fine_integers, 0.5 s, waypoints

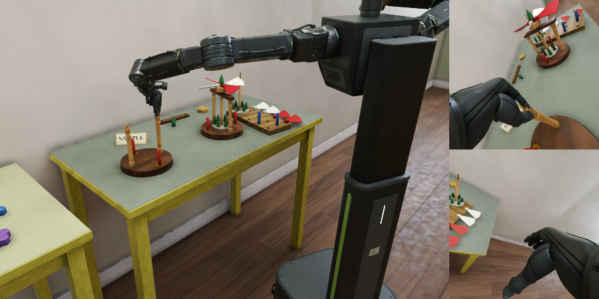R 369 -254 1261, 0 0 -100, 99 -10 0, 81, tips 13 -10 103, 18 89 104, 3 90 105, -11 90 102, -24 88 86. L 375 649 1040, -1 0 -100, -86 51 1, 1, tips 13 -29 105, 14 -47 105, 5 -37 56, -9 -34 50, -18 -34 46. Base. Camera -931 929 1521, 83 -35 -44, -39 -92 0
36939,-25366,126066,-23315,-21034,-26,8060,1255,-1037,10329,1774,8900,10427,331,8963,10528,-1055,8991,10218,-2367,8785,8576,37488,64887,104041,15568,-27177,-80,79,1278,-2859,10473,1366,-4691,10522,534,-3705,5621,-869,-3443,5043,-1777,-3384,4596,0,0,0

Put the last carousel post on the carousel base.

36990,-25297,126070,-23300,-21058,-9,8060,1252,-1034,10329,1776,8898,10428,330,8961,10529,-1056,8989,10218,-2367,8783,8577,37379,64892,102448,15531,-27123,-235,0,1354,-3477,10227,1467,-3971,10312,529,-3699,5602,-888,-3458,5006,-1735,-3381,4600,-1,-1,0
